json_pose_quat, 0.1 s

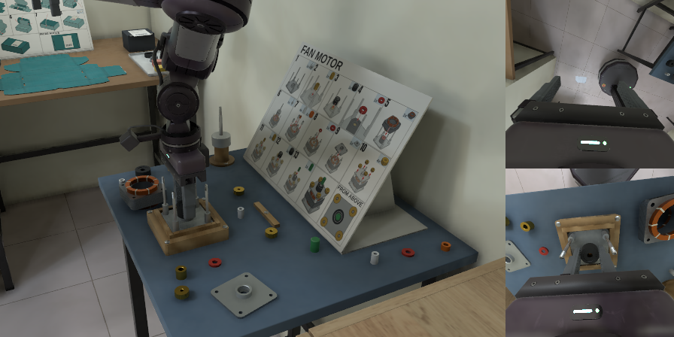R 349 -235 53, 0 0 -100, 27 96 0, 33. L 402 424 309, 0 0 -100, 0 -100 0, 110. Base. Camera -92 -925 546, 59 67 -46, 75 -66 0
{"right": {"position": [0.349, -0.235, 0.053], "rotation": [0.000, 0.135, 0.991, 0.001], "gripper": 0.033}, "left": {"position": [0.402, 0.424, 0.309], "rotation": [0.001, 1.000, 0.000, -0.001], "gripper": 0.110}, "base": [0.000, 0.000, 0.000]}

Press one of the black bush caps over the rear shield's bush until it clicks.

{"right": {"position": [0.349, -0.235, 0.050], "rotation": [0.001, 0.135, 0.991, 0.001], "gripper": 0.023}, "left": {"rotation": [0.001, 1.000, 0.000, 0.000]}}
